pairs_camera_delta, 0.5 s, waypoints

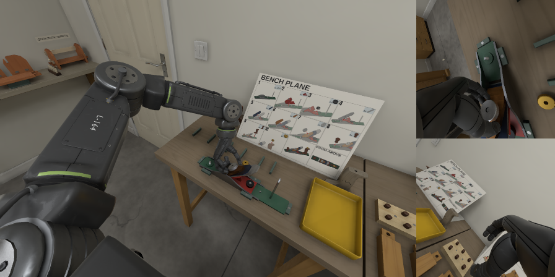R 529 203 271, 12 40 91, 25 -90 36, 52, tips 11 7 104, 18 72 105, 3 72 105, -8 31 50, -17 32 45. L 86 97 574, 58 80 17, 80 -52 -29, 41, tips 13 -12 105, 20 -66 105, 5 -66 105, -8 -34 56, -17 -33 50. Base. Camera 1375, 0 -74 -67

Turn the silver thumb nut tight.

R: position x=+0 y=+0 z=+0 grip=-1 thumb thumb_x=+0 thumb_y=+0 thumb_z=+0 ring ring_x=+0 ring_y=+0 ring_z=+0 little little_x=+1 little_y=+0 little_z=+0 | L: position x=+1 y=+0 z=-1 rotation rx=-5.7 ry=-7.9 rz=-1.7 grip=-1 index index_x=+0 index_y=+0 index_z=+0 middle middle_x=+0 middle_y=+0 middle_z=+0 little little_x=+0 little_y=+0 little_z=+0 | base forward=+0 left=+0 turn_left=+0.0
